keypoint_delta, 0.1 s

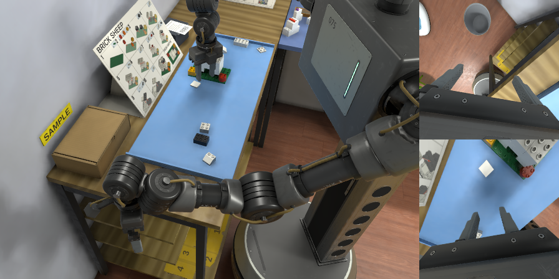R 10 800 1030, 0 100 0, 85 0 53, 45. L -158 815 430, 0 100 0, -18 0 98, 110. Base. Camera 927, 2 75 67, 100 -3 0

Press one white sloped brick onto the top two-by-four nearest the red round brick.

R502506458496499511506499491 L500500500 B500500500
